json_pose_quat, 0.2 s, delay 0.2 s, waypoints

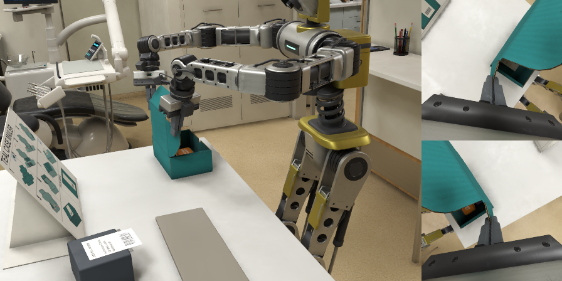R 558 -147 1018, 8 30 -95, 97 -23 1, 2. L 520 123 1018, 16 -27 -95, -87 -49 -1, 2. Base. Camera 700 1446 1502, -19 -91 -36, -97 23 -5
{"right": {"position": [0.558, -0.147, 1.018], "rotation": [0.097, -0.773, -0.614, -0.126], "gripper": 0.002}, "left": {"position": [0.520, 0.123, 1.018], "rotation": [0.076, 0.851, -0.501, 0.137], "gripper": 0.002}, "base": [0.000, 0.000, 0.000]}

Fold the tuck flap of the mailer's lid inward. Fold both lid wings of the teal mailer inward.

{"right": {"position": [0.545, -0.142, 1.018], "rotation": [0.079, -0.860, -0.485, -0.136], "gripper": 0.000}, "left": {"position": [0.510, 0.114, 1.018], "rotation": [0.054, 0.919, -0.360, 0.148], "gripper": 0.000}, "base": [0.000, 0.000, -0.001]}
